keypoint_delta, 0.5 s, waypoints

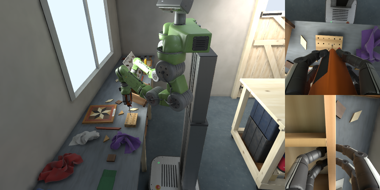R -173 771 1510, -41 91 3, -91 -41 7, 7, tips 19 -12 146, 18 11 146, -18 11 146, -18 -12 145. L -139 694 1069, 7 100 4, -7 4 -100, 15, tips 21 14 144, 18 -17 145, -18 -19 145, -18 18 145. Base. Camera 1729, -2 51 86, 100 5 0

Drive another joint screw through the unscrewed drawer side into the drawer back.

R500498500494498500506503499t500535475i500452460m500452459r500546462 L453503476566478588551470556t498469481i499545467m499547466r499453467 B500500500
